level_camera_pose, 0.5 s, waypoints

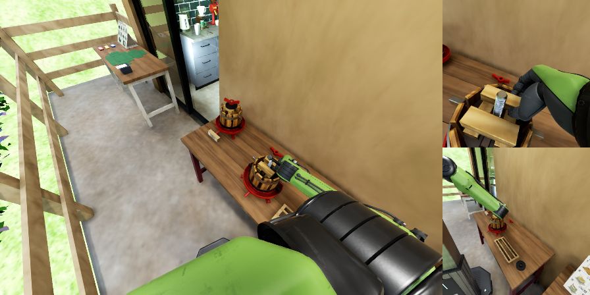R 297 683 399, -16 95 25, 77 -4 64, 24, tips 15 26 125, 24 64 125, 7 64 125, -11 43 56. Base. Head -23 53. Camera 901, 0 80 61, 100 0 0
R574671350484595525577496564024t500500500i500500500m500500500r500500500 B500500500 E500500

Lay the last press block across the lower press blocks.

R574671350484595525577496564038t500494500i499509500m500509500r500499504 E504501
